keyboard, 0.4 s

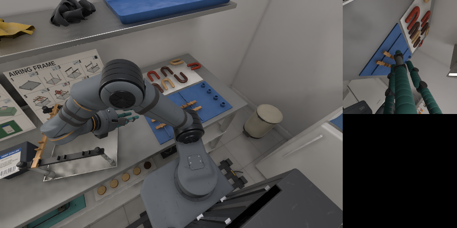R -182 526 391, 42 63 65, -62 -33 72, 36. Base. Camera 668, 0 81 59, 100 0 0

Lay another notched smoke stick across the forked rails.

> d94 f22 w27 i4 e12 l2
